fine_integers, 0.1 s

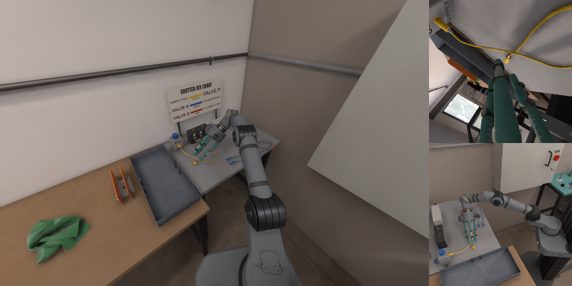R 637 148 66, -26 72 -65, 23 -61 -76, 43. Head -10 40. Camera 24 154 657, 76 -13 -64, -17 -99 0
63686,14832,6606,-22490,-4006,1766,4324,-1709,6908

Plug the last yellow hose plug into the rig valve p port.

63056,16465,4506,-22572,-3998,1803,4325,-1735,6918
